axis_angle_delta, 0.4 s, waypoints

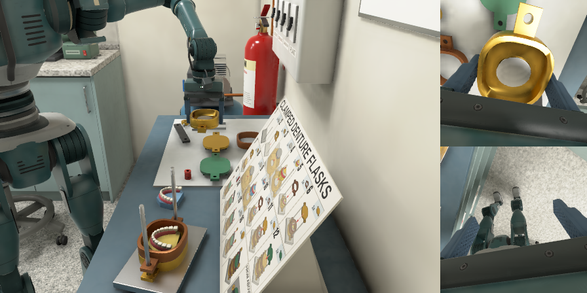R 378 -175 1226, 0 0 -100, 0 -100 0, 110. L 245 460 962, 1 -1 -100, -70 -71 0, 88. Base. Camera 1038 -150 1347, -69 58 -43, 65 76 0

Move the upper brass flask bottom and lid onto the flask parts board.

right position: 0.0 -0.1 0.0; rotation: 0.55 -0.76 -0.34 0.1
left position: -9.4 10.6 -3.6; rotation: -0.02 -0.06 1.00 3.5; gripper: 7.8
base: 0.0 0.0 0.0
